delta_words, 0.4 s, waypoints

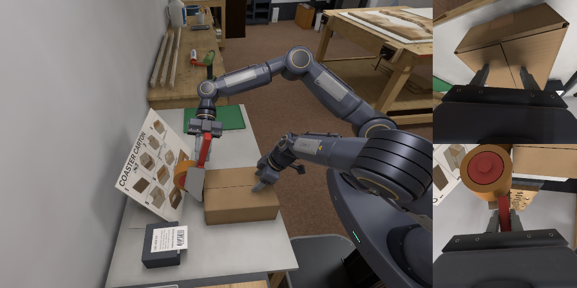R -59 496 478, -9 59 -80, 97 22 5, 23. L 134 652 499, -39 91 12, -28 0 -96, 69. Base. Camera 1591, -2 68 74, 100 3 0

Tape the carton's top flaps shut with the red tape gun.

R right 6 up 31 away 1 tipright 2 close 22 L left 1 down 5 near 2 tipaway 0 open 1 B500501500
